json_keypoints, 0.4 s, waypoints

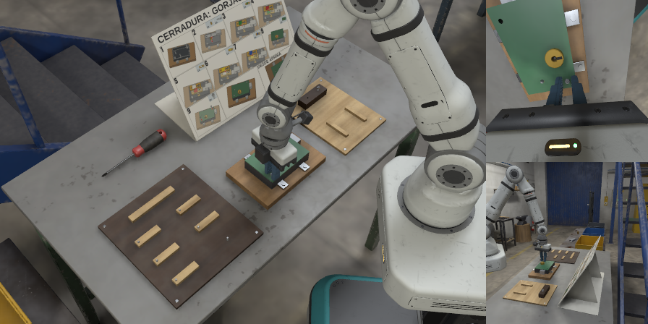R 420 -104 55, 0 0 -100, -69 73 0, 15. Base. Camera 415 720 1124, 6 -62 -78, -100 -9 0
{"arm": {"points": [420.4, -104.2, 174.7, 432.2, -117.1, 54.7, 408.2, -91.8, 54.7]}, "base": [0.0, 0.0, 0.000]}

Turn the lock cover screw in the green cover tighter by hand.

{"arm": {"points": [420.3, -104.2, 174.9, 437.3, -102.8, 54.9, 403.1, -106.3, 54.9]}}
